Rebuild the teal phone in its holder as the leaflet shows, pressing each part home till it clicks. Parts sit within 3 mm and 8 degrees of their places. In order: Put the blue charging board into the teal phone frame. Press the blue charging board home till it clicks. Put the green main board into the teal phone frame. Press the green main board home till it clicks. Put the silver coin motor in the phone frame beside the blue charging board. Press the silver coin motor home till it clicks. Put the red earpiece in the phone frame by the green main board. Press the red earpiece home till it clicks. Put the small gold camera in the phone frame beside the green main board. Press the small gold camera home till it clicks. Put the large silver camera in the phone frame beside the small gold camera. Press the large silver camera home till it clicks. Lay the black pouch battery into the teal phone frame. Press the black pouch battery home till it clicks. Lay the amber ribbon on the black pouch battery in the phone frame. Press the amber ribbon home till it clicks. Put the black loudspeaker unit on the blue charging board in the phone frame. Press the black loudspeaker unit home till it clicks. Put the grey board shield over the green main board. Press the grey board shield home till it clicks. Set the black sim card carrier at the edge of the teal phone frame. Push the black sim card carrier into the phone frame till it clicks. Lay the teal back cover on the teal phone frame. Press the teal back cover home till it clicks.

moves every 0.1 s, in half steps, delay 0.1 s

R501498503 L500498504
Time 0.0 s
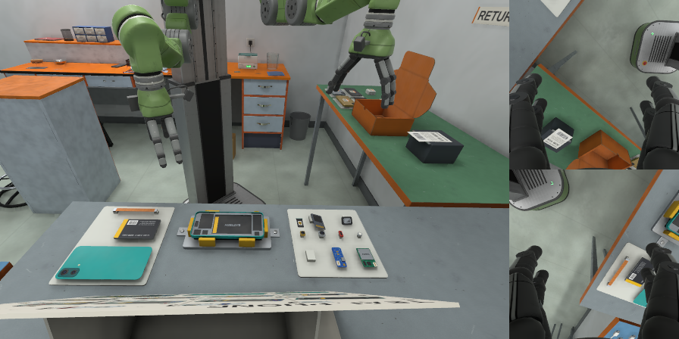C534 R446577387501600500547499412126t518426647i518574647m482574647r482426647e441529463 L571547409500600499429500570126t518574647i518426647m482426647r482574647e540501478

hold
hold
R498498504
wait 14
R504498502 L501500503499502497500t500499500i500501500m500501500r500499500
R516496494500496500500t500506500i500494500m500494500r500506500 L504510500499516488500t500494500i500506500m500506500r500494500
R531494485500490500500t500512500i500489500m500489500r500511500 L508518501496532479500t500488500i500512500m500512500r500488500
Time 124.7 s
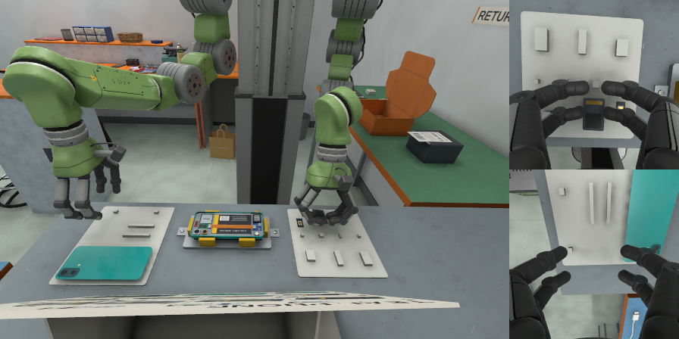C534 R421590348500600500501500400064t518460642i518540642m482540642r482460642e454544416 L544602348501594466400500497012t518515628i518487627m482480630r482520630e567559442

L501494503500500489500
L501498503501500494500
hold
hold
hold
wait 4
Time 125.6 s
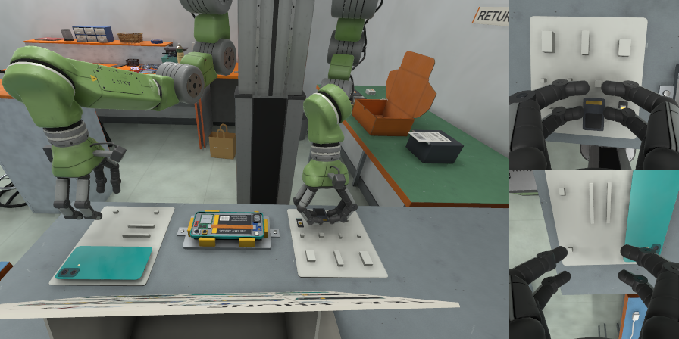C534 R421590348500600500501500400064t518460642i518540642m482540642r482460642e454544416 L544602348508594466400507497012t518515628i518487627m482480630r482520630e566557440

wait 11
L488488501
L474478499
L453478497
L436488496499500502500
L421494496
L413498494
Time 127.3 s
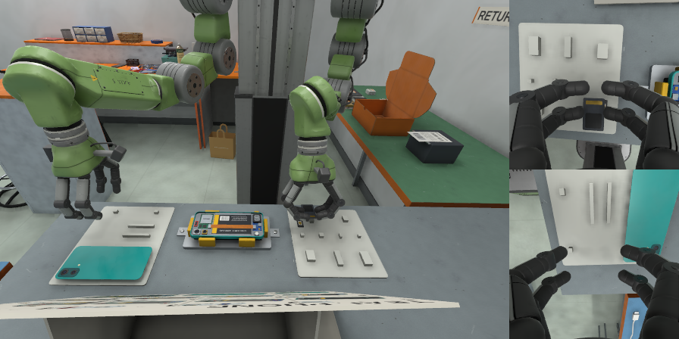C534 R421590348500600500501500400064t518460642i518540642m482540642r482460642e454544416 L534598347508594466400507497012t518515628i518487627m482480630r482520630e563556436

L408498494499500502500
L408498494
L408498494498500504500
L408498494
L408498494
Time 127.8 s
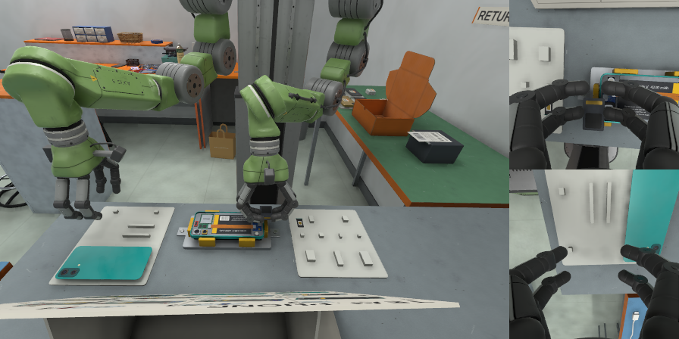C534 R421590348500600500501500400064t518460642i518540642m482540642r482460642e454544416 L509598345507594465400506496012t518515628i518487627m482480630r482520630e551554426

L411498493
L417500494
L424500495498500504500
L438504497
L454510499
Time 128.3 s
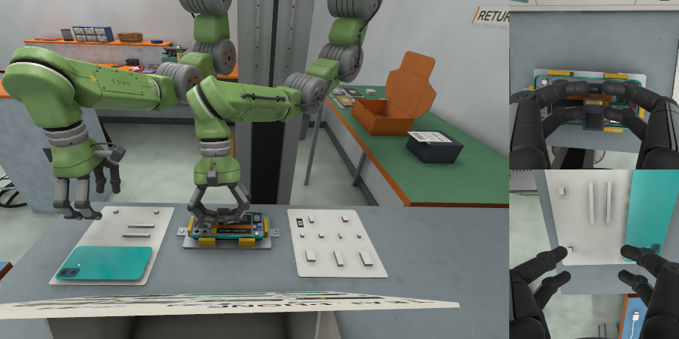C534 R421590348500600500501500400064t518460642i518540642m482540642r482460642e454544416 L485598342507593465400505496012t518515628i518487627m482481630r482520630e536549417

L474508499
L488504501
L497502501
hold
hold
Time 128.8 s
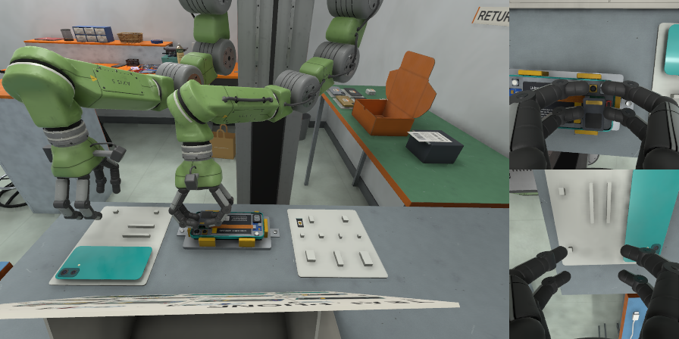C534 R421590348500600500501500400064t518460642i518540642m482540642r482460642e454544416 L477600342506593465400505496012t518515628i518487627m482481630r482520630e532548415

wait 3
L504498502
hold
hold
L502498501
hold
hold
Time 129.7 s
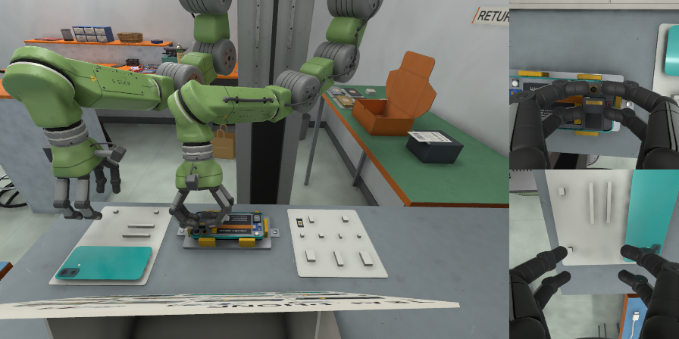C534 R421590348500600500501500400064t518460642i518540642m482540642r482460642e454544416 L477600342505593465400504496012t518515628i518487627m482481630r482520630e532548415

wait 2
L501500503i500499501
L501502503t500501500m500505498r500495498
L501504503i500498501
Lt500502501i500498501m500504499r500496499
Lt500503501i500497501m500502499r500497499
Lt500505501i500494502m500499500r500501500
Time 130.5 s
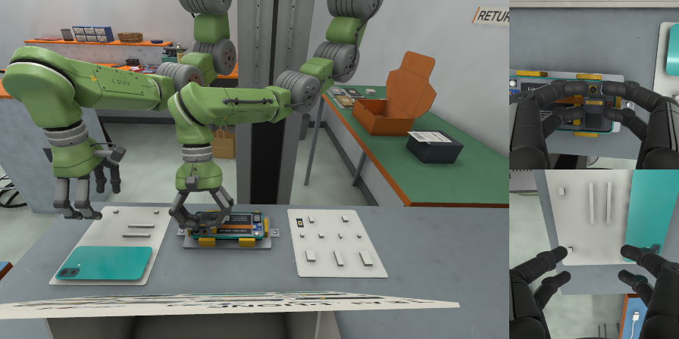C534 R421590348500600500501500400064t518460642i518540642m482540642r482460642e454544416 L477601342506593465400504496015t518516629i518485628m482481630r482520630e532548415

Lt500505501i500493502m500497500r500503500
Lt500504501i500494502m500497501r500504501
Lr500503501
hold
hold
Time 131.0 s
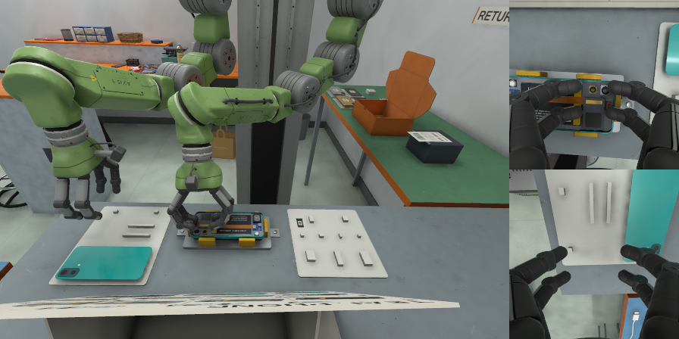C534 R421590348500600500501500400064t518460642i518540642m482540642r482460642e454544416 L477601342506593465400504496029t518523630i518478631m482478631r482523631e532548415

hold
L504492502
L504488502t500502500i500498500m500498500r500502500
L501486503t500507501i500493500m500492500r500507500
L501488503m500493500
L502490501t500505500
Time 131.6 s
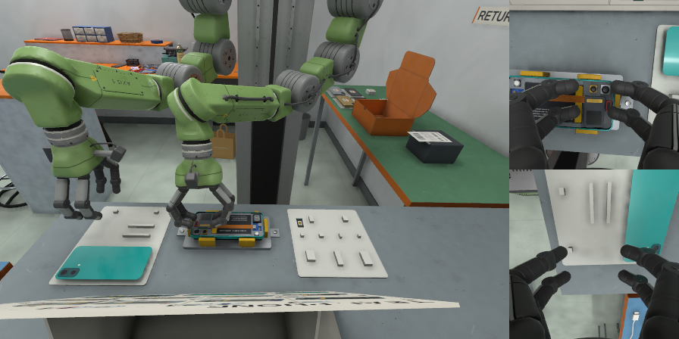C534 R421590348500600500501500400064t518460642i518540642m482540642r482460642e454544416 L477599342505593465400504496038t518527631i518473631m482473631r482527631e532547415

hold
hold
hold
L498498504497500503500
L496498505491500505500
L492496508487500510500
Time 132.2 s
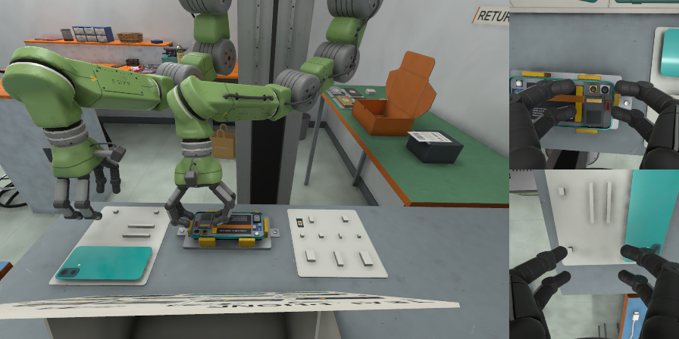C534 R421590348500600500501500400064t518460642i518540642m482540642r482460642e454544416 L477598342505593464400504496044t518530631i518470631m482470631r482530631e532547415

L490496509484502512500
L487496510478502514500
L485498509475500517500
L485498509477500516500
L486496507481502513500
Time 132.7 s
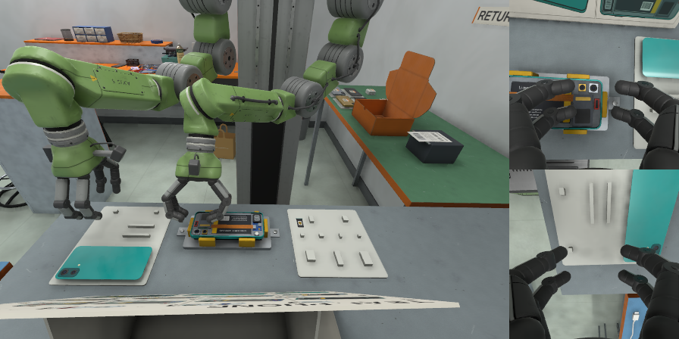C534 R421590348500600500501500400064t518460642i518540642m482540642r482460642e454544416 L473597343494585448400491497044t518530631i518470631m482470631r482530631e537554423

L491496505484502511500
L494500504490500507500
L498504504494500504500
L501508503
L504514502500498500500
